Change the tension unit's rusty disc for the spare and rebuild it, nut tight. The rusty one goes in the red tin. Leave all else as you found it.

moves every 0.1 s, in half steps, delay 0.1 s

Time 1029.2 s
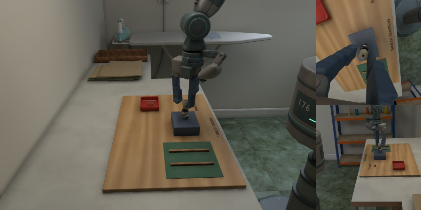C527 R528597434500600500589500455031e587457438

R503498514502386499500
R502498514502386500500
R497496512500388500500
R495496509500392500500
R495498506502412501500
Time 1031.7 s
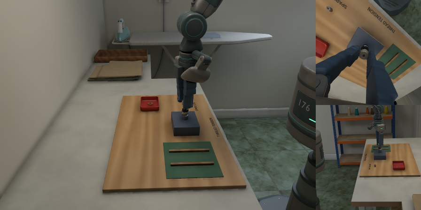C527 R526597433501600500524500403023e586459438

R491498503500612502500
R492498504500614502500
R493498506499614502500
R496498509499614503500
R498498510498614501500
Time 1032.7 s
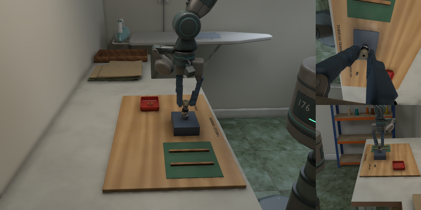C527 R522597436500600500404500526023e585460440

R509498507500614500500
R510498505498610501500
R510498504499592501500
R509498501500566500500
R506498501500536500500
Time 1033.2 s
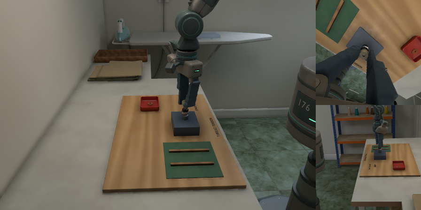C527 R524597438499600500463500593023e586459441

hold
R502498499
hold
R502498499500500500510
R502498499500500500508
hold
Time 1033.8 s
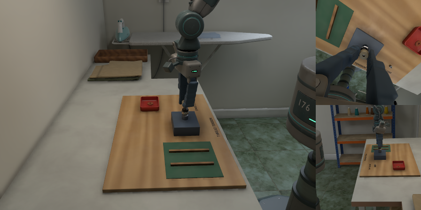C527 R524597438499600500473500596024e586459441

hold
R502498499500498500500
R500498500500488500500
R498498501500472500500
R494496498500438500500
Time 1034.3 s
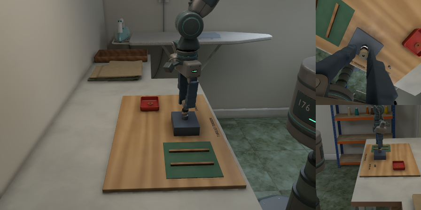C527 R524597439500600500467500594031e586459441

R491496494500404500500
R492496489500386500500
R495498488503380500500
R498498487503380500500
R500498485500380500500
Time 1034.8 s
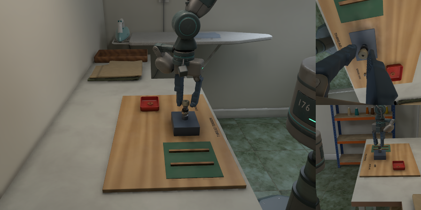C527 R522597436500600500402500521031e585460439

R503498485500382500500
R506498486500382500500
R509496488500382500500
R511496490500382500500
R513498493502382501500
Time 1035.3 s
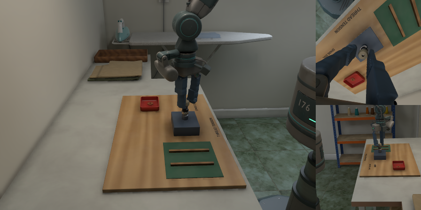C527 R523597433500600500435500424031e585460438

R515498493501382502500
R516498496500382500500
R516496498500382500500
R514496503500384500500
R513498504502386500500
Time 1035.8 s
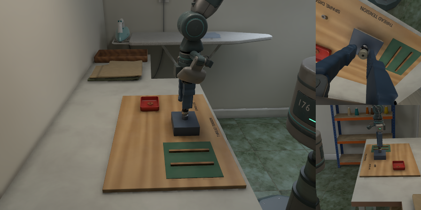C527 R526597432500600500526500404031e586459437

R512498507502386501500
R513498509501386498500
R510498513501386499500
R506498513502386499500
R503498514501386502500
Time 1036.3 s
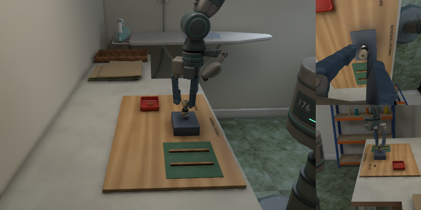C527 R528597435500600500599500484031e587457439

R502496514500386500500
R499496512502386500500
R495498509502390501500
R493498505502412501500
R493498502500438500469
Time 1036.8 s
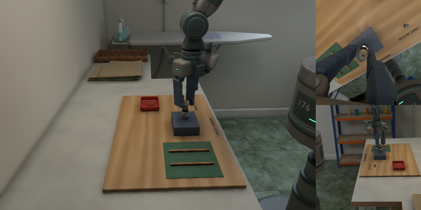C527 R527597438500600500569500572031e587458441

R499498499500466500500
hold
hold
hold
hold
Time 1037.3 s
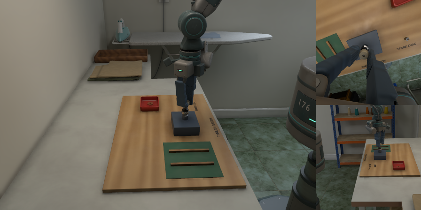C527 R527597438501600500557500582024e587458440

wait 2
R503498498499528503500
R504498495499558503500
R507498492498584501500
R505498491499600501500
R505498489497608501500
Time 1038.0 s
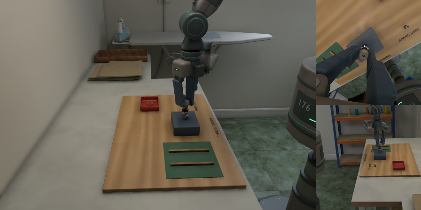C527 R528597437500600501588499548024e587458440

R503498488497610501500
R500498490498610502500
R498498490498610502500
R496498491498612502500
R494498492499612503500
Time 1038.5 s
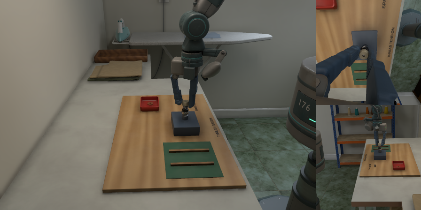C527 R528597434501600500588499452024e587458438

R493498493498612504500
R493498496497612503500
R491498499499612502500
R491498501499612502500
R491498503500612502500
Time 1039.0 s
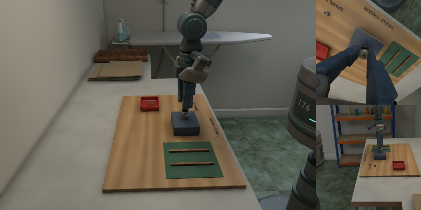C527 R525597433500600500514500401023e586459438

R492498504498614500500
R493498506498614501500
R496498509498614501500
R498498510498614501500
R500498510500616500500
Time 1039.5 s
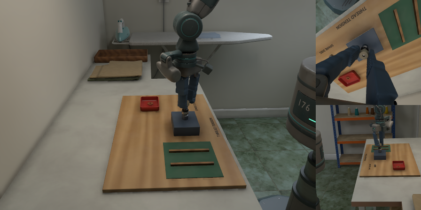C527 R522597434500600500417500445024e585460439

R501498512500618500500
R503498513500616500500
R505498512500616500500
R508498511500616500500
R510498511499618498500
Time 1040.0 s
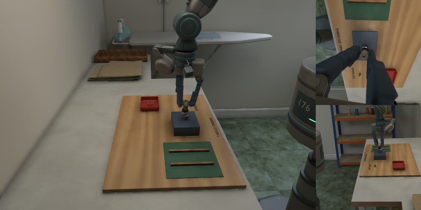C527 R522597436499600500406500535023e585460440

R514498508499614498500
R511498503500594500500
R509498501500568500500
R504498500500538500500
R504498499500516500500
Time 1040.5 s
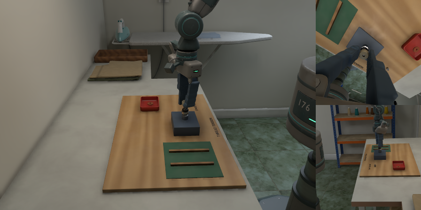C527 R524597438500600500466500594024e585459441

hold
hold
R502498499500502500513
hold
hold
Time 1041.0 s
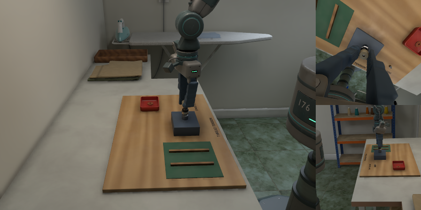C527 R524597438500600500472500596037e586459441

hold
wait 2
R502486501
R501472502500502500500
R503456503498502506500
R506448502499500510500
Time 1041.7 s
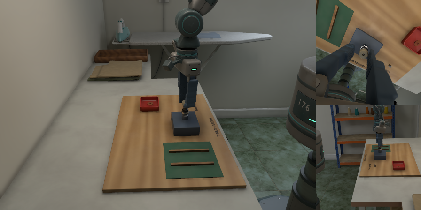C527 R524594439500600500474500596036e588456441

R512436501499500520500
R521428500499500527500
R531428500500500529500
R533438501499500525500
R531454500500500515500
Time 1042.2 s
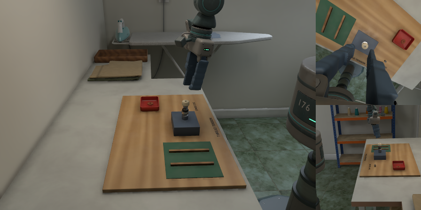C527 R528579439481598499474496596036e603443442

R525470500500500506500
R515484500
hold
hold
hold
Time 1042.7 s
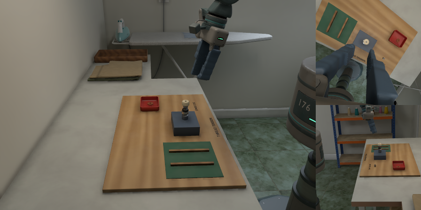C527 R533572439474597499474494596036e612438442

hold
hold
hold
hold
hold
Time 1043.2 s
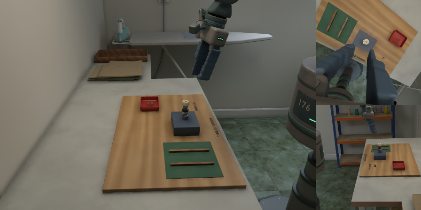C527 R533572439474597499474494596036e612438442

hold
hold
hold
hold
hold
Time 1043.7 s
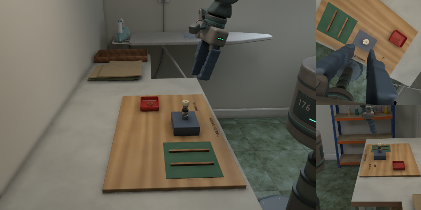C527 R533572439474597499474494596036e612438442

done
